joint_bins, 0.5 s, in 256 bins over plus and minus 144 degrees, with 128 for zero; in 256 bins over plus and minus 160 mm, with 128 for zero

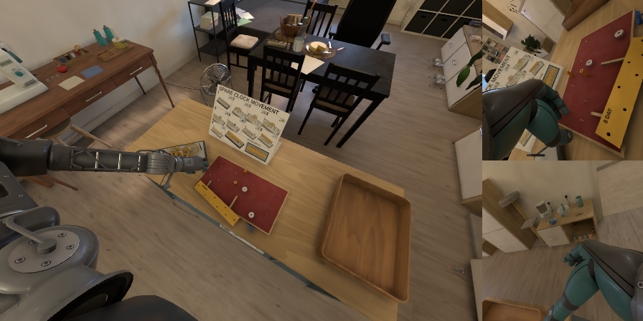R joints -56 10 68 144 54 -58 86, 254 -553 293, 78 25 -57, 9 -95 -29, 96, tips 15 -12 123, 21 106 124, 4 106 125, -13 107 122. L joints 47 99 -89 126 28 -18 28, 381 408 120, 18 21 -96, -81 59 -2, 27, tips 15 -26 124, 24 -68 125, 6 -68 126, -10 -40 66. Torso joints 419. Base. Head 36 59. Camera 215 40 788, 42 31 -85, 59 -81 0

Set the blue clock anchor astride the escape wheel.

128 128 128 128 128 128 128 255 128 128 128 128 128 128 128 128 128 128 128 128 126 119 131 134 128 121 120 72 128 128 128 128 128 128 128 128 128 128 128 128 128 128 128 128 128 128
